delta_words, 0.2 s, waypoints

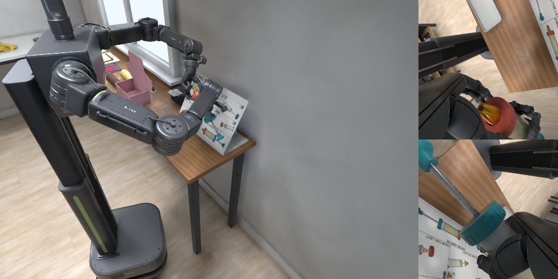R -1 613 927, 33 57 75, -78 61 -13, 0, tips 14 31 101, 17 47 103, 4 35 98, -10 40 100, -23 54 91. L -55 544 956, 48 56 -67, 76 -65 0, 45, tips 13 -7 104, 20 -66 105, 5 -65 105, -9 -35 47, -18 -35 43. Base. Camera 1725, 0 64 77, 100 0 0

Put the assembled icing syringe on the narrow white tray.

R left 1 near 1 tipaway 0t499520492i500491498m500498499r501499500l500499500 L right 1 up 1 near 1 tipaway 12 cw 14 tipright 17 close 15t503469494i498517496m499514496r500500500l500500500 B500500500
